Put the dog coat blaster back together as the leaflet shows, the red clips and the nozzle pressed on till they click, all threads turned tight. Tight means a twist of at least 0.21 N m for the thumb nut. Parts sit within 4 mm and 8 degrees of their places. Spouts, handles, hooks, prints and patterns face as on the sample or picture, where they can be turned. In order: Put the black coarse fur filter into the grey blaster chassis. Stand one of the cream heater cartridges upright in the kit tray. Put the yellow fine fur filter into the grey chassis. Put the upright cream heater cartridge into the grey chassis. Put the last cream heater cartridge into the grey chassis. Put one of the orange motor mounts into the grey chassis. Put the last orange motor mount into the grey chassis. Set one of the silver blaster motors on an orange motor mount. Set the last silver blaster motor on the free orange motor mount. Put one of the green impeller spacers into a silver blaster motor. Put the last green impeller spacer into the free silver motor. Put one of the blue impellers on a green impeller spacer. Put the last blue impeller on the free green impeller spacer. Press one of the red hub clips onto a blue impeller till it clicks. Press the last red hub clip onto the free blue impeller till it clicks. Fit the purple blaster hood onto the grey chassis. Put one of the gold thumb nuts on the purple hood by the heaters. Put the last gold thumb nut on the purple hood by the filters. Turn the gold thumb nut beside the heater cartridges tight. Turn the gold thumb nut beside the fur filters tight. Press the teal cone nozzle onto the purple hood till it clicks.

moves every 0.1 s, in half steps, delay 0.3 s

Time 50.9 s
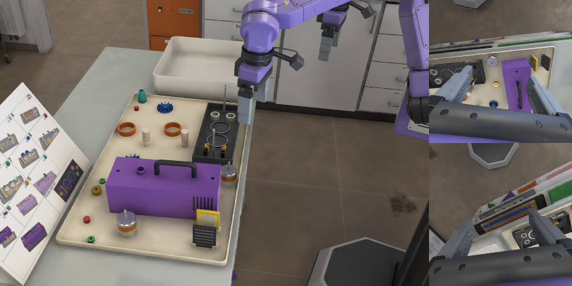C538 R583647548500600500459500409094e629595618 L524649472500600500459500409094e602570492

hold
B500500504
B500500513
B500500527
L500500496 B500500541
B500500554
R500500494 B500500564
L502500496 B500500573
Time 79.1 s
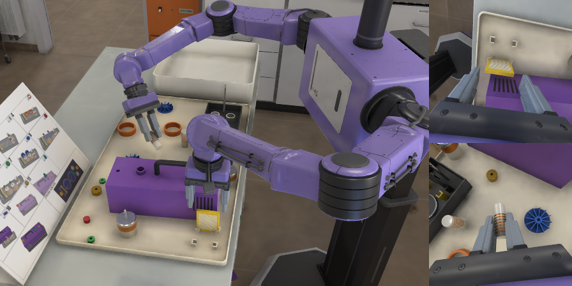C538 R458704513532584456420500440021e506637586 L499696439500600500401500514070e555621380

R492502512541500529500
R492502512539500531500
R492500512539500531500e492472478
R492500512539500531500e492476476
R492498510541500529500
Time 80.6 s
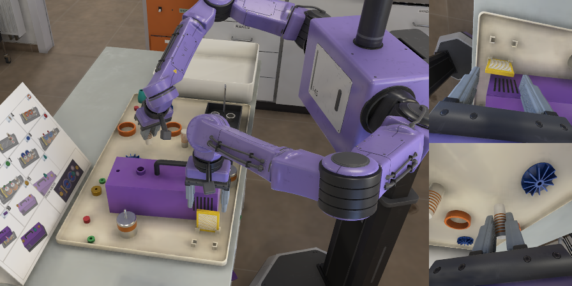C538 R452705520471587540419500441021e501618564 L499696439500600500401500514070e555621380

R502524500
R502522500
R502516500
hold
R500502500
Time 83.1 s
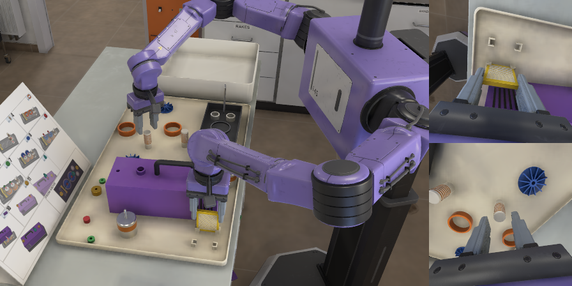C538 R451700521497600504420500441039e505623581 L500705439500600500401500513055e554625380

R502498500498520498500 L502384500
R502500500500526500500 L502368504
R502500500500524500500 L502364518
R500502500500518500500 L501372540
R500502500500510500500 L503396572
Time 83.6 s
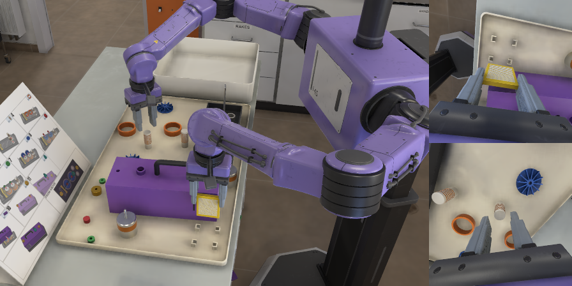C538 R452698521500600500414500448036e505623583 L500687439500600500401500513055e557616380

L504422600
L506454622
L507478636
L507494642
L507500644
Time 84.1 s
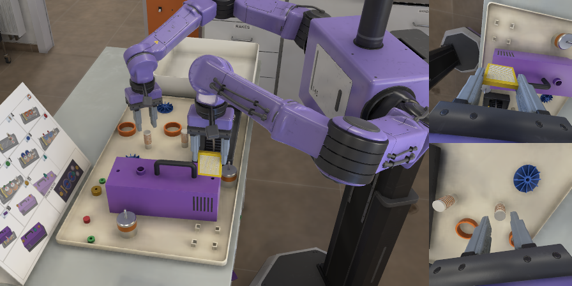C538 R452699521500600500410500456036e505624583 L500666454500600500401500513055e552606389

L507500642
L507502642
L507504642
L507510642
L506526632
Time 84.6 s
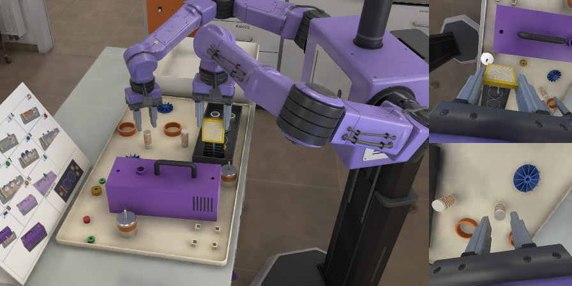C538 R452699521500600500410500455036e505624583 L502664484501600500401501513055e539604410

L506550616
L504584584
L501610556
L500620526
L500612510
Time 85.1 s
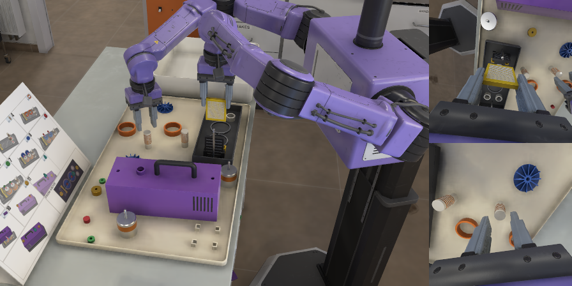C538 R452699521500600500410500455036e505624583 L503671511501600499401501513055e533609433

L500586500
L500558498
L500528498
L500512500
hold
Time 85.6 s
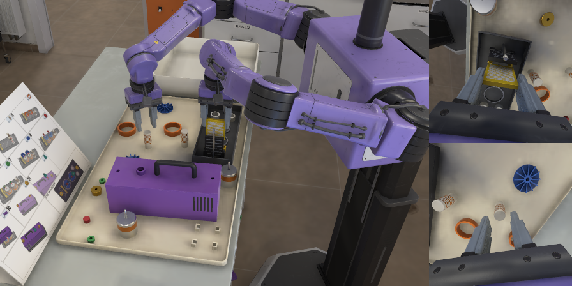C538 R451699521500600500410500455036e505624583 L503692514501600500401500513055e529620436

hold
L500510500
L500520500
L500532500
L500536500
L500536500
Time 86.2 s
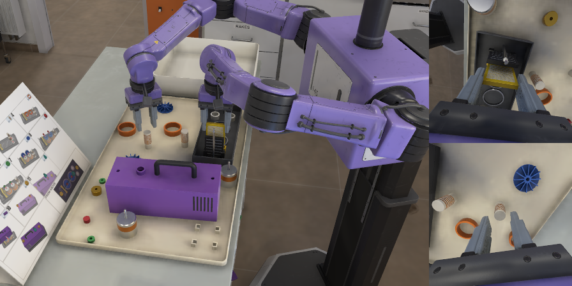C538 R452699521500600500410500455036e505624583 L503694514500600500401500513055e529622436

L500532498500498502500
L500522500
hold
L500504500500500500500
R500500500
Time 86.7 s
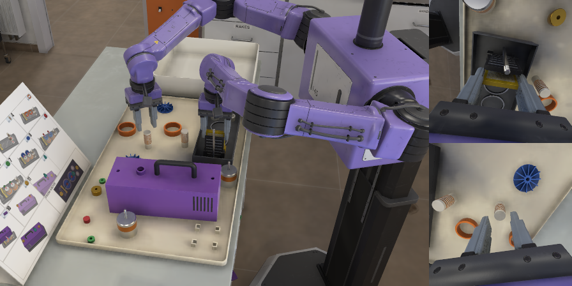C538 R452699521500600500410500455036e505624583 L503702514500600500401500513055e528625437

hold
R500500500500502500500 L500504500500500500512
R500506500500512500500
R500514500500522500500
R500530500500528500500
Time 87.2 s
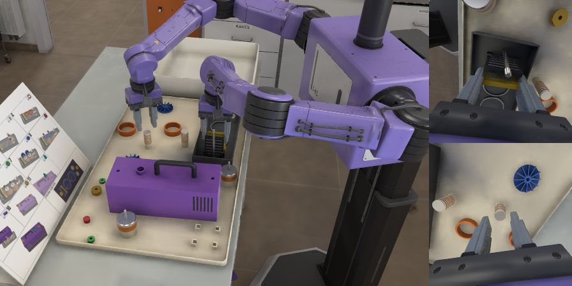C538 R452699521500600500410500456036e505624583 L503702514500600500401500513064e528626437

R502542500500526500500 L502496500
R502546500 L502484500
R502540500500508500500 L502464498
R500524500 L504432494
R500512500500502500465 L512404486
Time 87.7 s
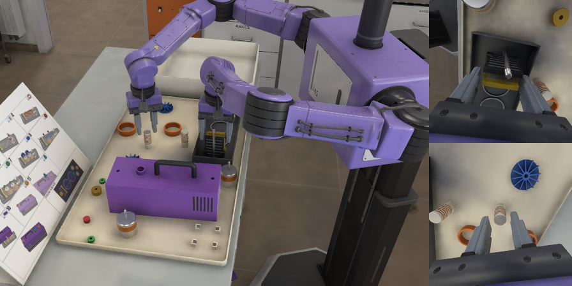C538 R452705521500600500404500471036e505627582 L503702514500600500401500513067e528626437

L531396471
L545406455
L547436455
L539464463
L522488478
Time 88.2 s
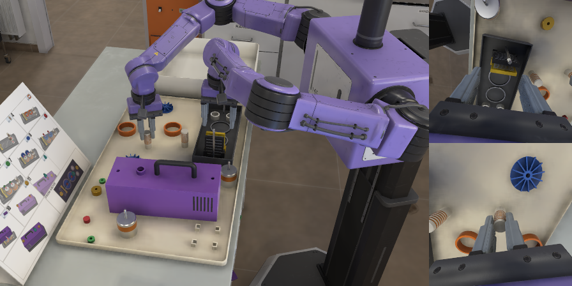C538 R452708521500600500404500472021e504628582 L506686511500600500401500513067e530618433

R500498500
R502486502
R506470504
R520442514500502500500
R540420527500506500500
